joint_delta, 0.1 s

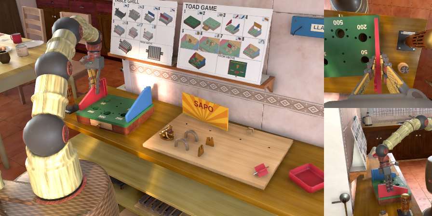R joints -15 49 13 51 5 73 27, 756 217 117, -14 5 -99, 25 97 1, 11. Torso joints 159. Base. Camera -697 -598 829, 85 27 -46, 27 -96 -6

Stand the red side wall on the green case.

R500501500499499501500512 B500500500
